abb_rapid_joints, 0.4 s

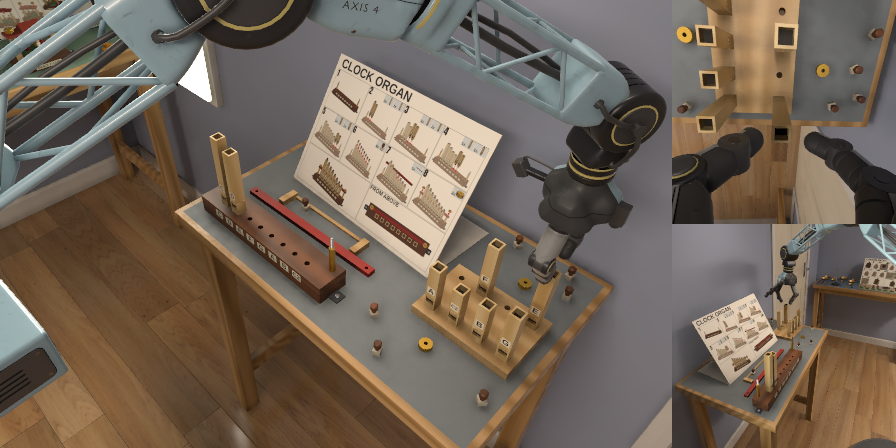R joints 33 54 -1 67 4 57 -33, 780 -470 181, 6 0 -100, 100 -6 6, 40, tips 0 -33 176, 30 125 157, 0 30 178, -30 124 157. Torso joints 594. Camera 124 -609 796, 54 49 -68, 67 -74 0
MoveAbsJ [33.2,53.7,-1.2,66.8,3.7,56.7,-32.6], vmax, fine, tool0;
g_MoveTo 39.7;
Set_thumb [0.0,-32.7,176.0];
Set_index [30.3,124.6,156.6];
Set_middle [0.0,30.4,177.7];
Set_ring [-30.3,124.5,157.0];
Set_torso [594.0];

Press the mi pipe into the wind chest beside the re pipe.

MoveAbsJ [32.8,54.8,-1.6,67.3,3.5,55.3,-31.9], vmax, fine, tool0;
g_MoveTo 29.2;
Set_thumb [0.0,-25.7,176.0];
Set_index [30.3,124.7,156.6];
Set_middle [0.0,24.4,177.7];
Set_ring [-30.3,123.8,157.8];
